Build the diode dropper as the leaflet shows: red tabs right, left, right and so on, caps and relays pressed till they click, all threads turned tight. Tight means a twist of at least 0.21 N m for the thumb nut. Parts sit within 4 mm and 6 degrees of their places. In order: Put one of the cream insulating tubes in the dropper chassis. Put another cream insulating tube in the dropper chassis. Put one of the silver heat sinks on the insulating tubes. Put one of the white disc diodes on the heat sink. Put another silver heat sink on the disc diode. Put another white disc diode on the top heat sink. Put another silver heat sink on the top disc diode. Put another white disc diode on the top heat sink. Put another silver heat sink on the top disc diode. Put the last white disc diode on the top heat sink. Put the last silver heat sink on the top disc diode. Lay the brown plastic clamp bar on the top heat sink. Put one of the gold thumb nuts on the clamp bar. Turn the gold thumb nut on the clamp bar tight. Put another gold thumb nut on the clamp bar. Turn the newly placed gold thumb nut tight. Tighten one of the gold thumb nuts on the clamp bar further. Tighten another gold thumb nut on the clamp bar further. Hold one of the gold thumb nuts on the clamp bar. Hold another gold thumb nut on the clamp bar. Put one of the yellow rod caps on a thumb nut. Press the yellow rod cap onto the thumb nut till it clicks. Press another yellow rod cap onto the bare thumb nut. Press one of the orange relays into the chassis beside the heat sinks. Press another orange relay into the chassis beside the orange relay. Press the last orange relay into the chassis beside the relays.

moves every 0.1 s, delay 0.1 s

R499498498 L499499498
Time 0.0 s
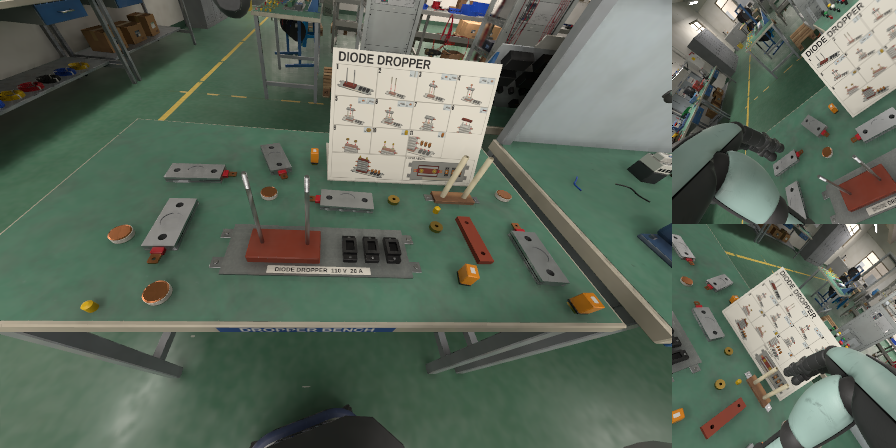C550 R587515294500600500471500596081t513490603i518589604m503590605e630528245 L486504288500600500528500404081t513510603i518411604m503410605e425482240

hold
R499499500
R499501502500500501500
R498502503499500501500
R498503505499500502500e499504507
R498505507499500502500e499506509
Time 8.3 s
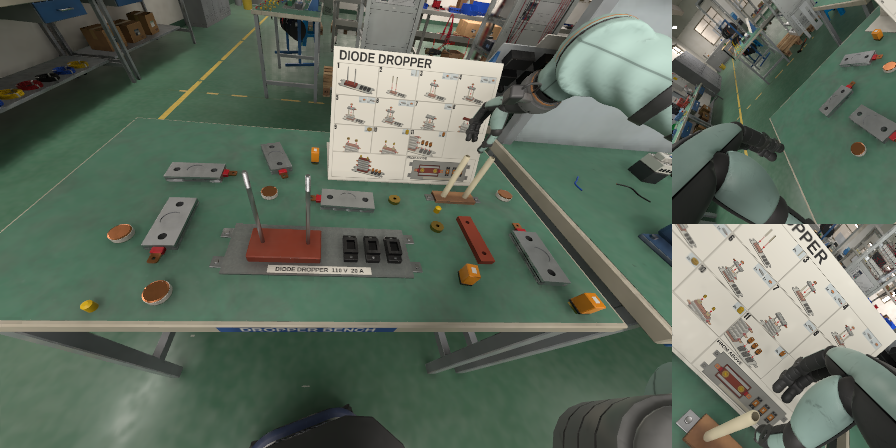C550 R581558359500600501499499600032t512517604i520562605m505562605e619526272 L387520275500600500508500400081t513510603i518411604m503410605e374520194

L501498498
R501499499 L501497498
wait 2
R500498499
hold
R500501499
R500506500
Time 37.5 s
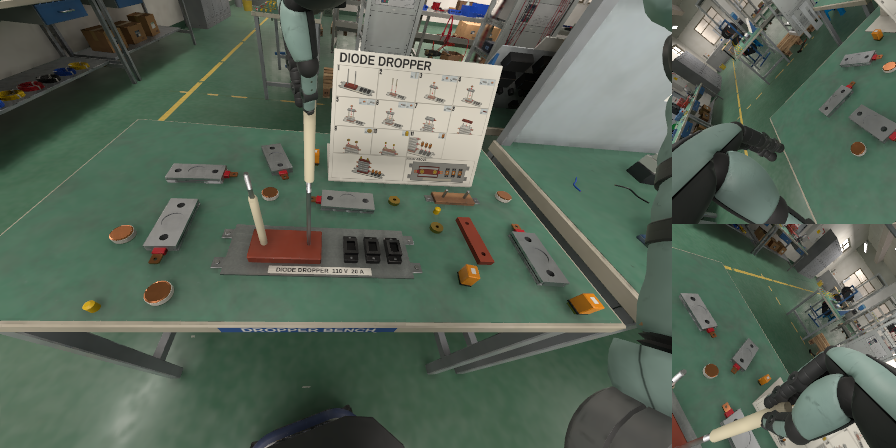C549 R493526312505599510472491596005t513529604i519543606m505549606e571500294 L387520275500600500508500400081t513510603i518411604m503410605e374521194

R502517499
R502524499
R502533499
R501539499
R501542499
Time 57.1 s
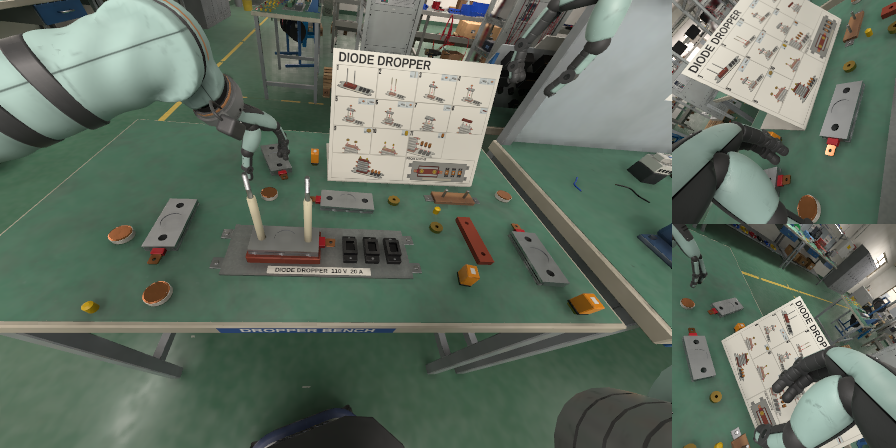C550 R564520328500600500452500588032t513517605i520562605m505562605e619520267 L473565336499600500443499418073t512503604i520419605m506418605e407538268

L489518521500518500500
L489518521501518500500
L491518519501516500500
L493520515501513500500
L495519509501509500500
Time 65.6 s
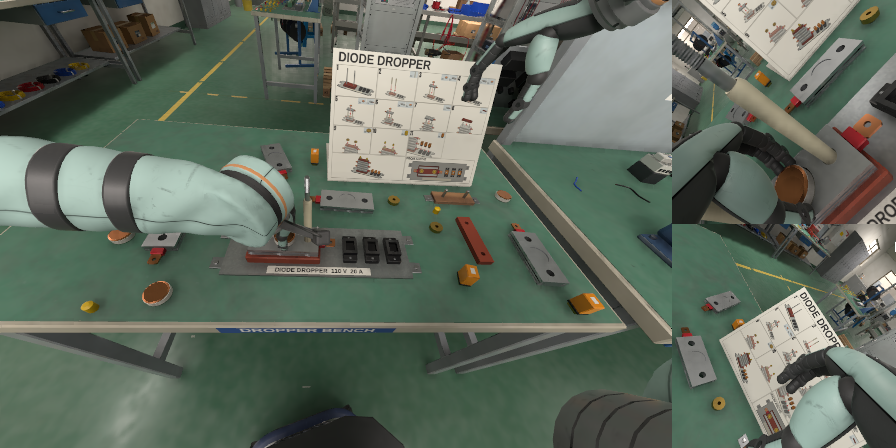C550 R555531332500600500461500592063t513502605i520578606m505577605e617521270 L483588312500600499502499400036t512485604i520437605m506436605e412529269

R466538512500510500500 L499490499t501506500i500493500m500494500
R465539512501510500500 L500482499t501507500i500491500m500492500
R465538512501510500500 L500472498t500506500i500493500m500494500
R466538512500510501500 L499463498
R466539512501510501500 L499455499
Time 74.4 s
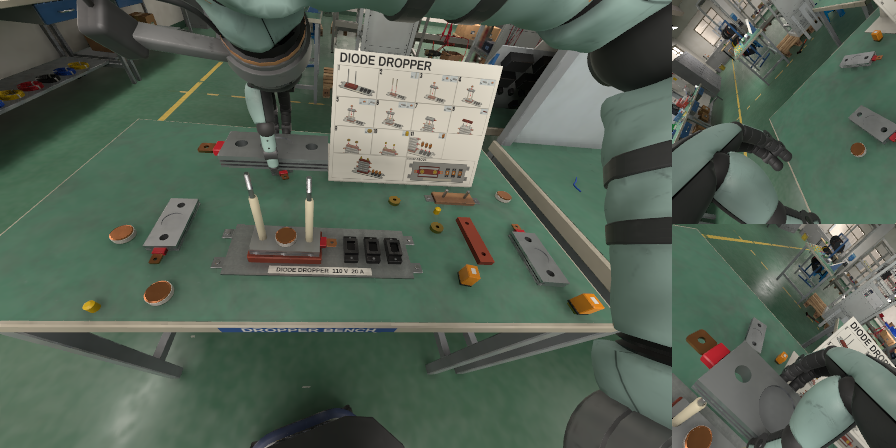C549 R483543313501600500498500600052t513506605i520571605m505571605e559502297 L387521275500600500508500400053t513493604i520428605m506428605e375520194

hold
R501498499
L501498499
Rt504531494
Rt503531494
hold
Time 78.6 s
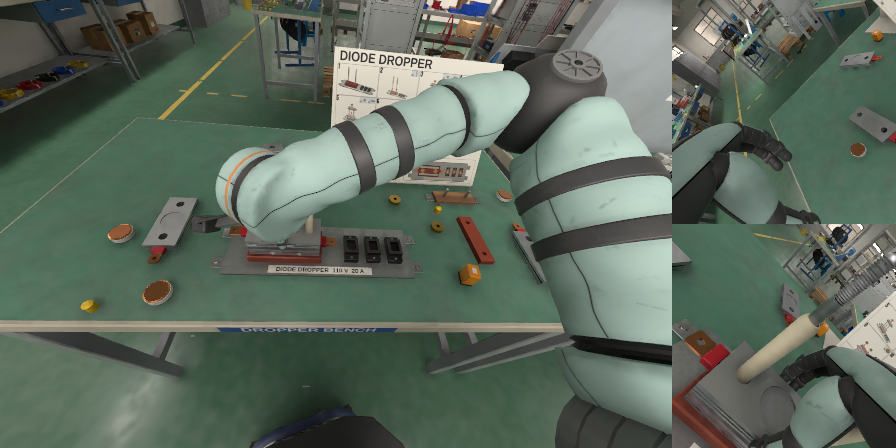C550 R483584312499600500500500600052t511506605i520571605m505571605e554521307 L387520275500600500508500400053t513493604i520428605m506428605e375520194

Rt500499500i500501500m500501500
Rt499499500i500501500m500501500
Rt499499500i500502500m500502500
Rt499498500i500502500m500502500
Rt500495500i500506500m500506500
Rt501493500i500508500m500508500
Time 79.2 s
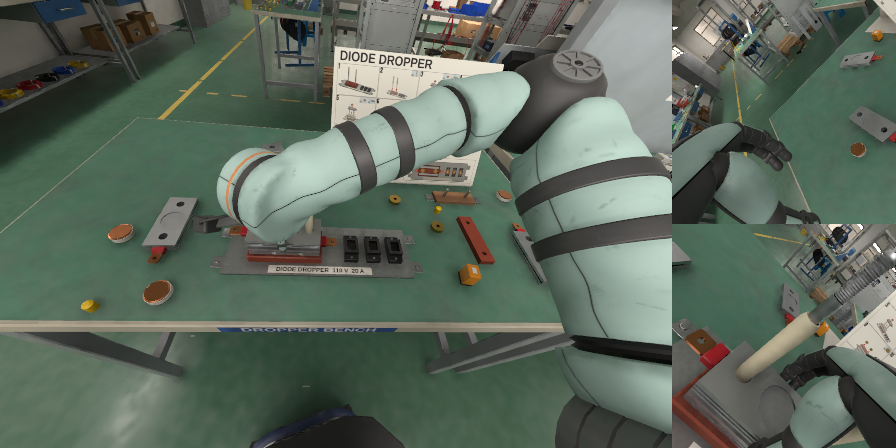C550 R483584312499600500500500600059t511503605i521574606m506574605e554521307 L387520275500600500508500400053t513493604i520428605m506428605e375520194

hold
Rt501497500
Ri499501500
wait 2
Rt500501500
R501497500
R501491500
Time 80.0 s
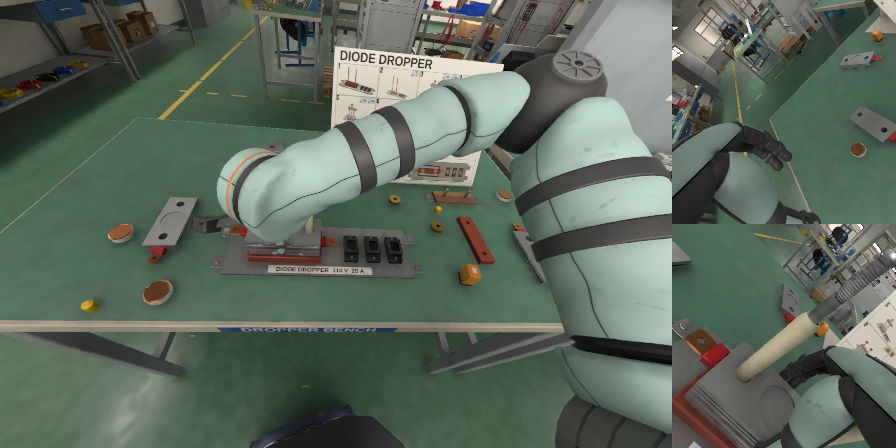C550 R483584312499600500500500600072t512496605i520581606m506582605e554521307 L387520275500600500508500400053t513493604i520428605m506428605e375520194

R501483499
R501472499
R501463499
R501454499e506480491
R503448500e507480490
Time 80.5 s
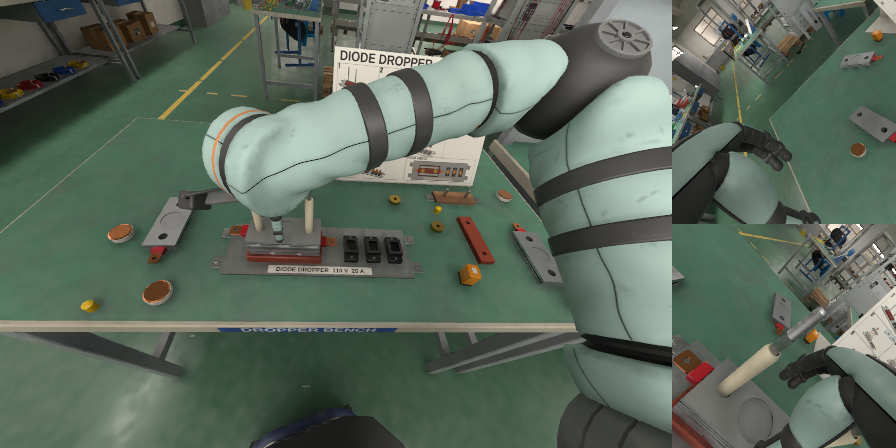C550 R483573312499600500500500600072t512497605i520581606m506582605e556514304 L387520275500600500508500400053t513493604i520428605m506428605e375520194

R511449503
R520455506
R534472511
R546490516
R551503518
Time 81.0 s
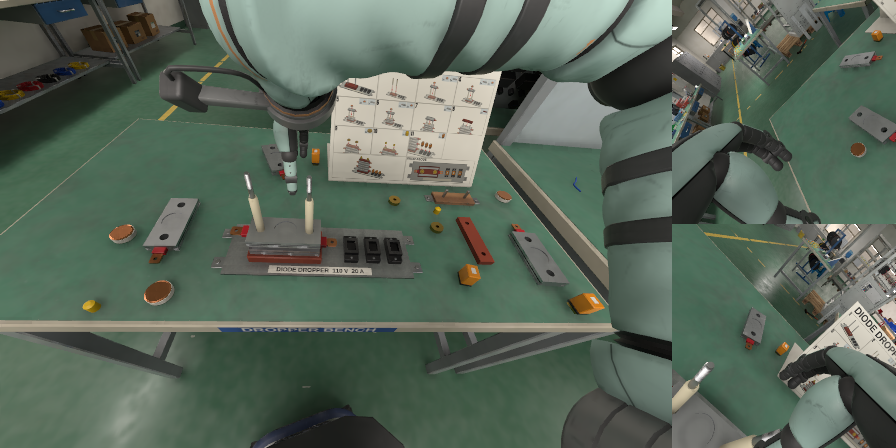C549 R492550316499600500500500600072t512497605i520581606m506582605e567506299 L387520275500600500508500400053t513493604i520428605m506428605e375520194

R552508518
R551510517
R551510517
R551510517
R551509517
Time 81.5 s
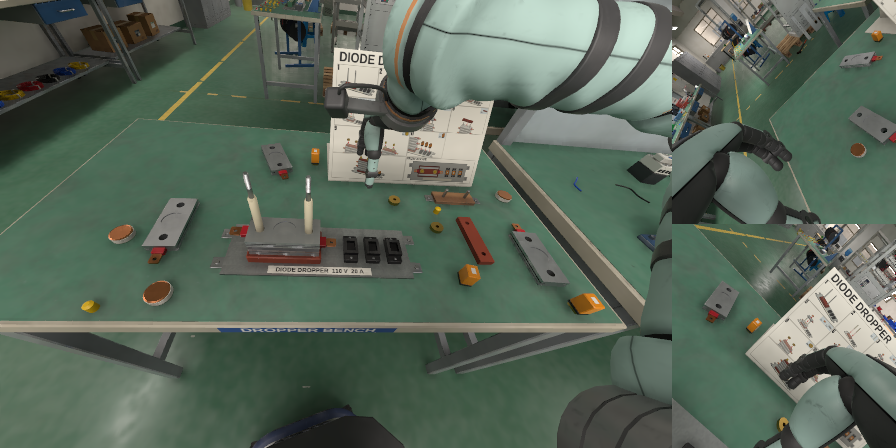C550 R519554326499600500500500600072t512497605i520581606m506582605e595515293 L387520275500600500508500400053t513493604i520428605m506428605e374520194

R551510518500500499500
R551510518500499499500
R550510517
R550509517
R550509517
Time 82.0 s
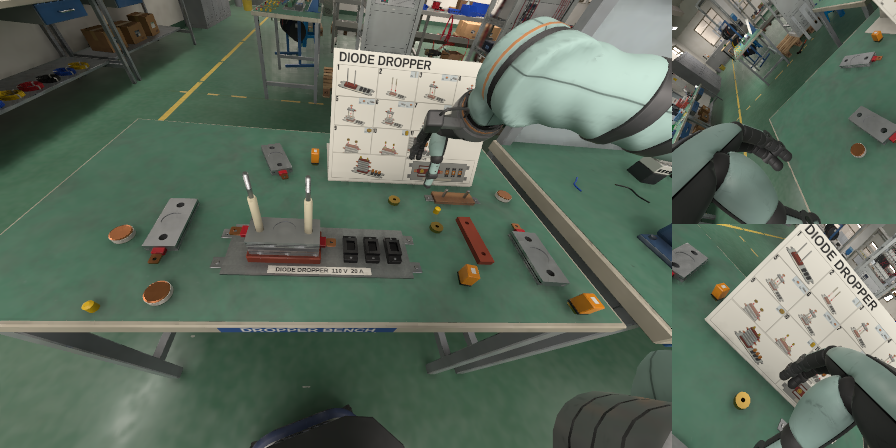C550 R547561336499600500499500600072t512497605i520581606m506582605e614524277 L387520275500600500508500400053t513493604i520428605m506428605e374520194

R550509517
R550510517
R550510517
R551509517
R550509517
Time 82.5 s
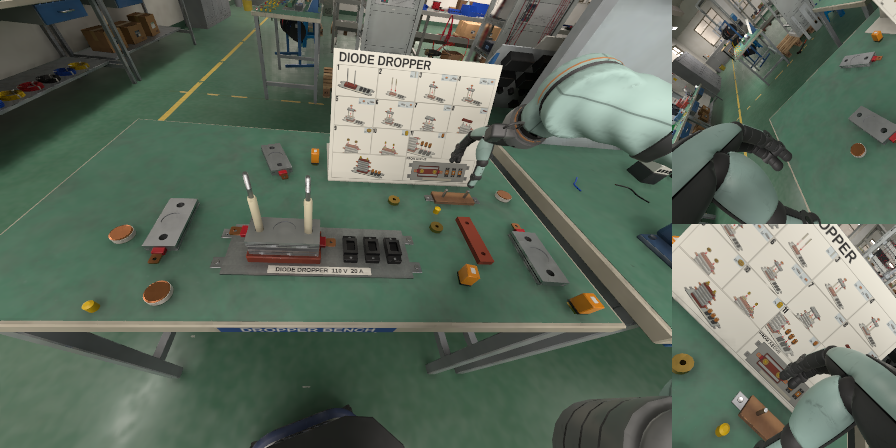C549 R575567346499600499499500600072t512497605i520581606m506582605e622525264 L387520275500600500508500400053t513493604i520428605m506428605e374520194

R550510517
R550510517500499499500
R550509517
R549510517
R548510516
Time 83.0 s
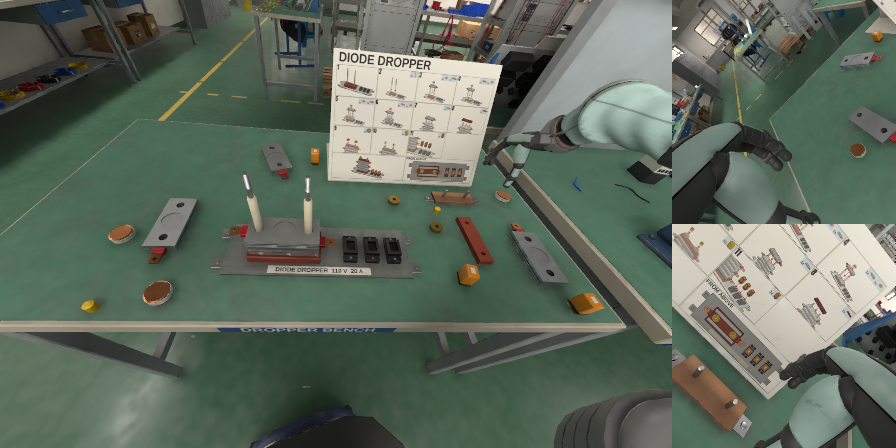C549 R603573356500600499498501600072t512497605i520581606m506582605e624526261 L387520275500600500508500400053t513493604i520428605m506428605e374520194

R545511515
R537512513
R528514510
R516515506
R506514502
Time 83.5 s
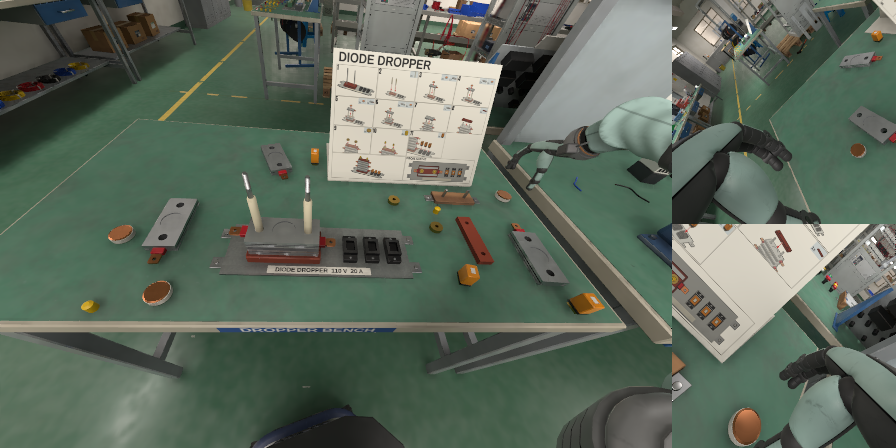C550 R625580364500600499498501600072t512497605i520581606m506582605e622529268 L387520275500600500508500400053t513493604i520428605m506428605e374520194

R500508499
R499501499
hold
hold
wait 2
R499498499
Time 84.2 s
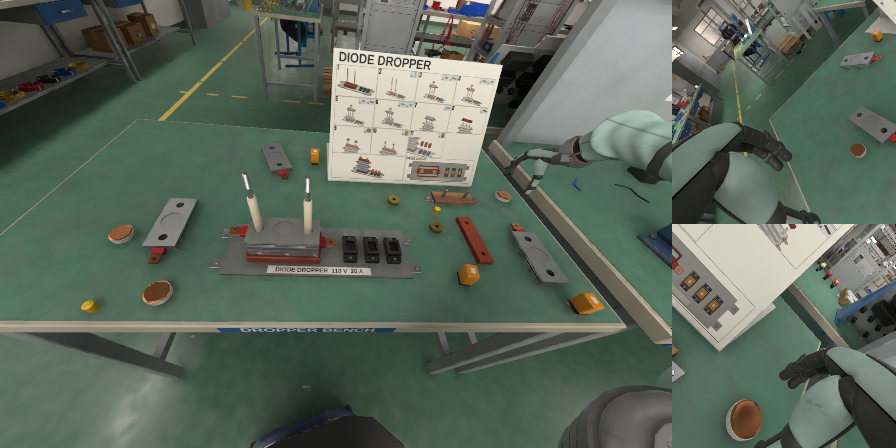C550 R627585364500600499498501600072t512497605i520581606m506582605e621530269 L387520275500600500508500400053t513493604i520428605m506428605e374520194

R498498499
hold
hold
hold
R500503499t500504500i500496500m500495500
R500509499
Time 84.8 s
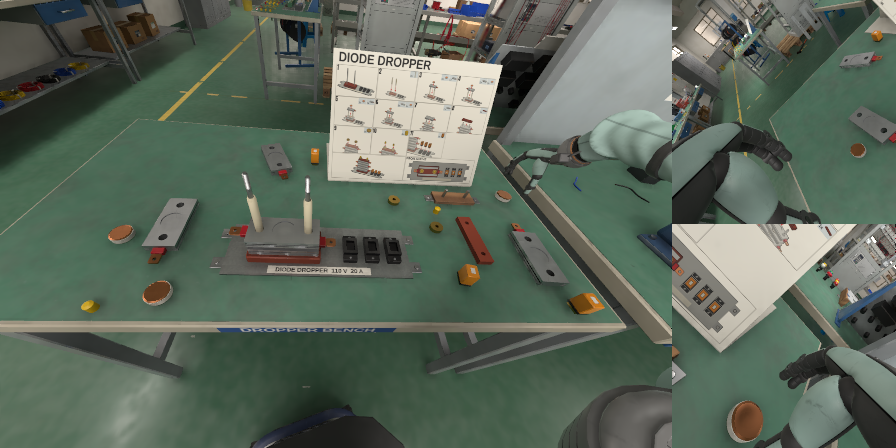C550 R627584365500600499498501600072t512497605i520581606m506582605e621530269 L387520275500600500508500400053t513493604i520428605m506428605e374520194

R500514499t500504500i500496500m500495500
R500516500501500500500t500504500i500496500m500496500
R500517500t500502500i500499500m500499500
R499516500t501512500i500495500m500494499
R499511499t501500500i500501500m500499500
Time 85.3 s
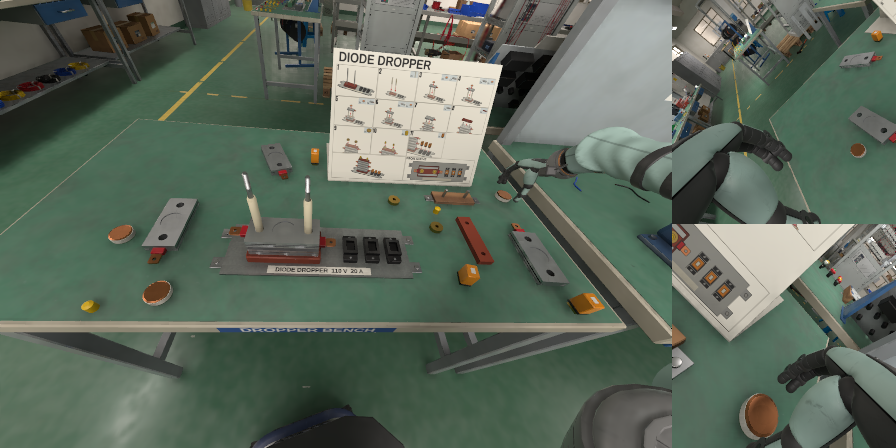C550 R627593365500600500498500600060t513503605i520576606m506575605e621532270 L387520275500600500508500400053t513493604i520428605m506428605e374520194

R500505499t500510500i500495500m500494500
Rt499496500i501500500m500502501
R500499498m500502500
hold
Ri500501500
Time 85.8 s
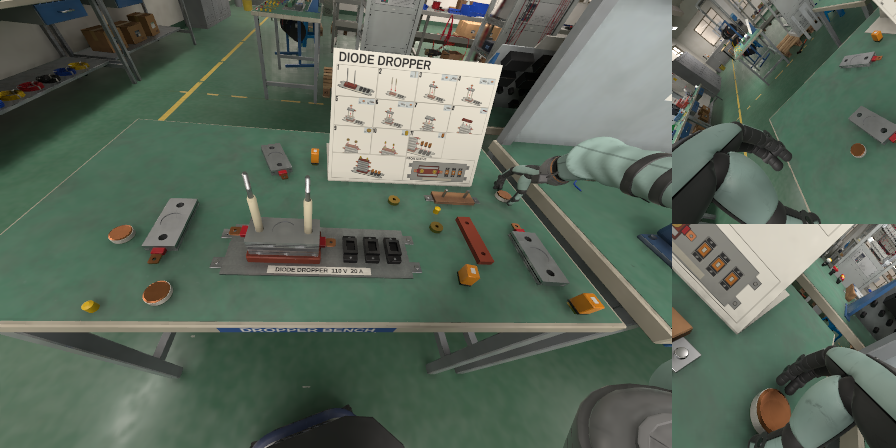C550 R627597365500600500498500600054t513507605i520573606m506573606e621533271 L387520275500600500508500400053t513493604i520428605m506428605e374520194

Rt500500499i500498500m500497500
Rt500502500i500496500m500495500
Rt500503500
Rt500505500i500496500m500495500
Ri500495500m500495500
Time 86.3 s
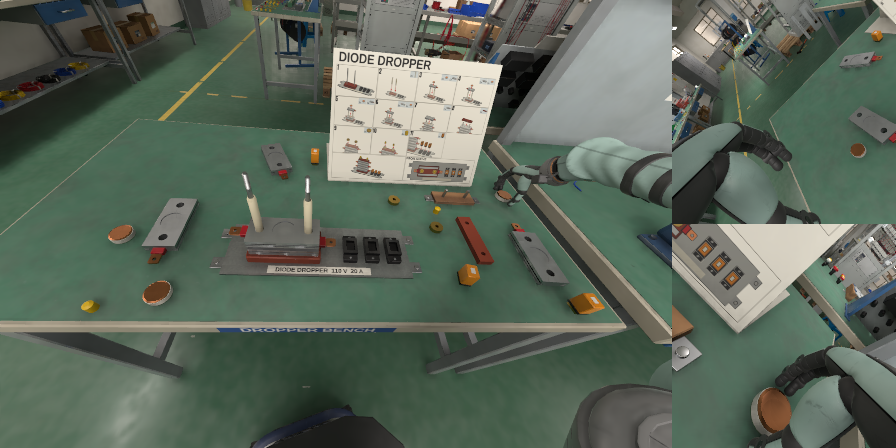C550 R627597365500600500498500600051t512507605i520570606m506570605e621533271 L387520275500600500508500400053t513493604i520428605m506428605e374520194

Rm500495500
Rt500504500i500495500m500495500
Rt500504500i500495500m500495500
Rt500504500i500494500m500495500
Rt500504500i500494500m500495500
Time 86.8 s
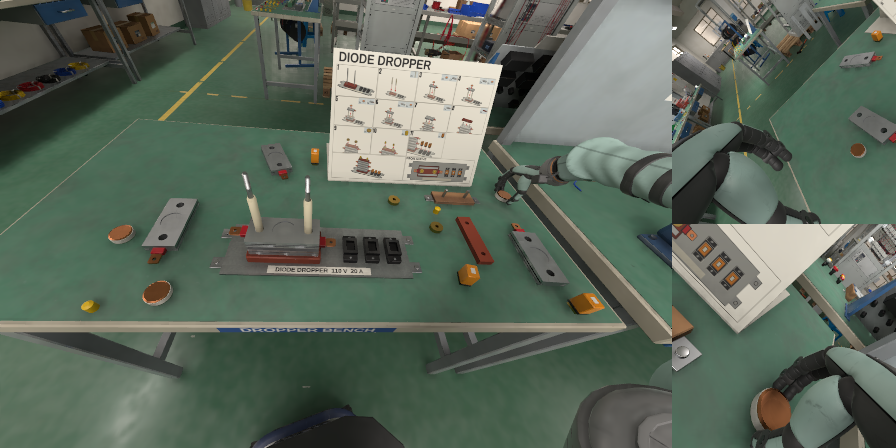C550 R627597365500600500498500600038t512512605i520563606m506563605e621533271 L387520275500600500508500400053t513493604i520428605m506428605e374520194

Rt500499500i500494500m500499500
Rt501506499i499497499m500498499
Rt501513498i499495498m500495498
Rt502519497i499494498m499493498
Ri499493498
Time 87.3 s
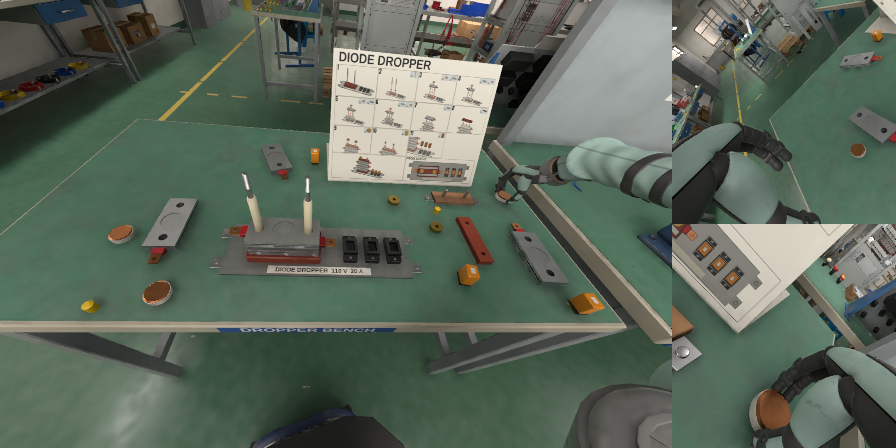C550 R627597365500600500498500600034t513513604i520560605m506560605e621533271 L387520275500600500508500400053t513493604i520428605m506428605e374520194

Rt501517497i499491499m499492498
R500496499i499490498
R500491499
R498484499
R491476496500499500500
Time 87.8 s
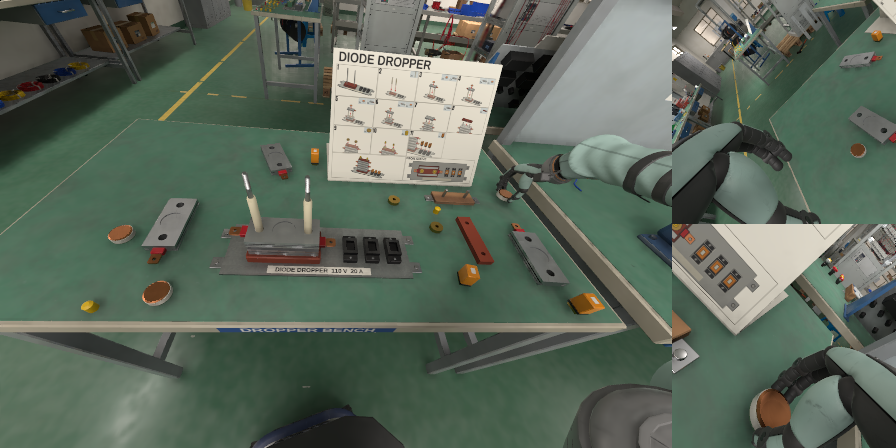C550 R627595365500600500498500600033t513514605i521560605m505560605e621532271 L387520275500600500508500400053t513493604i520428605m506428605e374520194

R482471492
R469472487500499500500
R458474484500498500500
R453477482500498500500
R451480481500498501500
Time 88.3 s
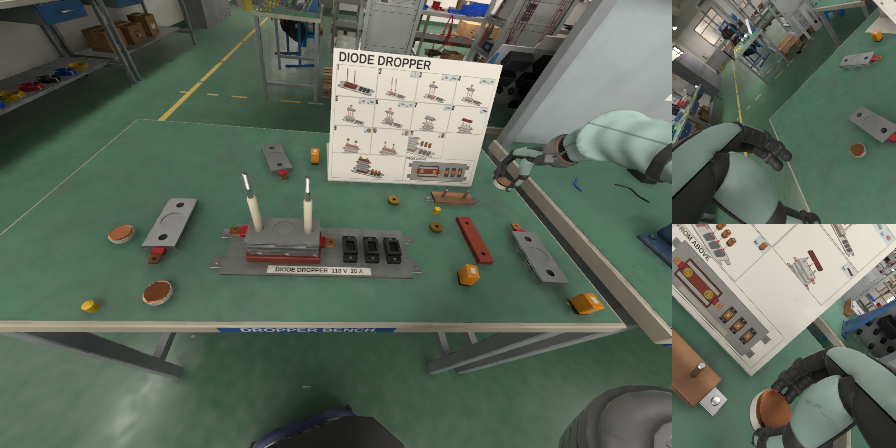C549 R611581359501600501496500600033t513514605i521560605m505560605e623528264 L387520275500600500508500400053t513493604i520428605m506428605e374520194

R450481481499497501500
R450481481
R450481481500498500500
R450482481500497501500
R449482480499497501500
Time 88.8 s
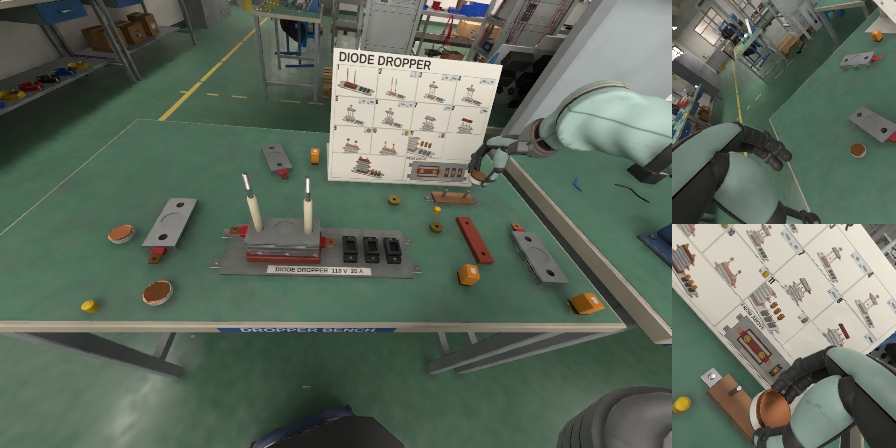C550 R584572350501600501492499600033t513514605i521560605m505560605e623525261 L387520275500600500508500400053t513493604i520428605m506428605e374520194

R450482480
R450481481499498501500
R450481481499497501500
R450481481500497500500e485500528
R450482481500497500500t500517496m501492497e480498531
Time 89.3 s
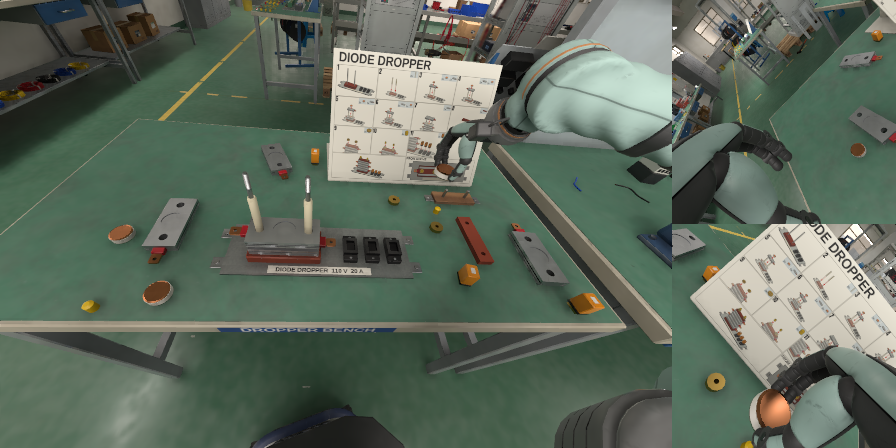C549 R557562340500600500488500599033t513514605i521560605m505560605e620526269 L387520275500600500508500400053t513493604i520428605m506428605e374520194

R450482481e476497533
R451482481499498500500e472494533
R451481481e467492533
R451481480500498501500e465490530
R451481480500497501500
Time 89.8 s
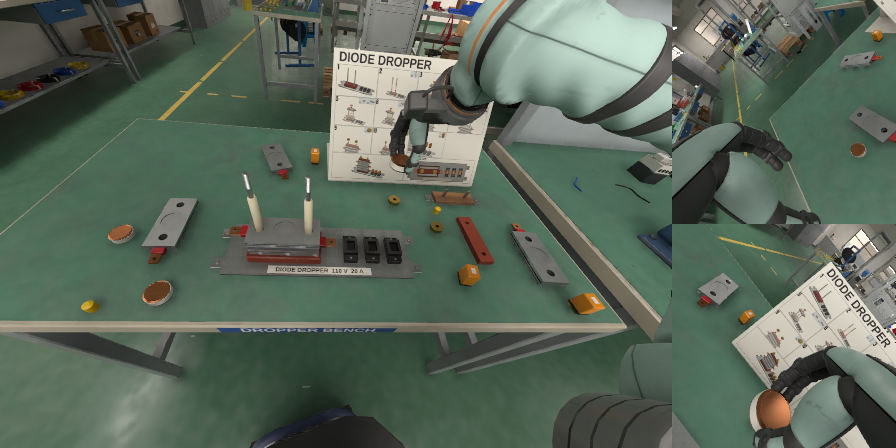C550 R529553330501600500485500599033t511514604i521560605m506560605e607523286 L387520275500600500508500400053t513493604i520428605m506428605e374520194

R451481481500497500500
R452482481500498500500
R452482481500498501500
R452482481500498501500
R452483481500498501500
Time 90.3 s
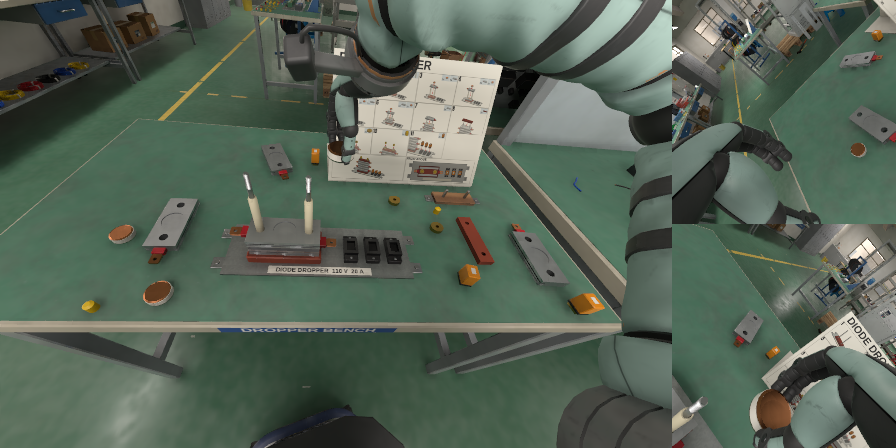C550 R502543320500600500480500598033t511514604i521560605m506560605e583513298 L387520275500600500508500400053t513493604i520428605m506428605e374520194

R454490481500497501500t502518497m499492498
R460502483
R477523490
R494542497
R503546500e499529515
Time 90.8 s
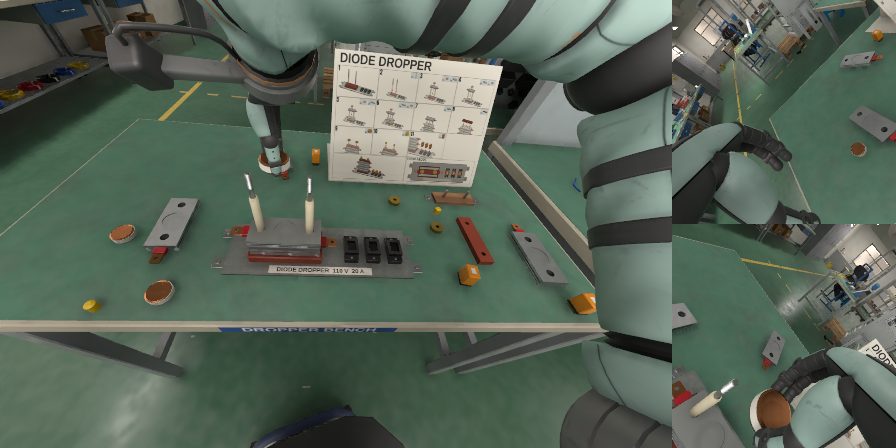C549 R482548312501600500478500598033t512514604i521560605m505560605e562507301 L387521275500600500508500400053t513493604i520428605m506428605e375520194

R504540500
R502533499
R501527498
R501520498t503517496i498491498
R501513499
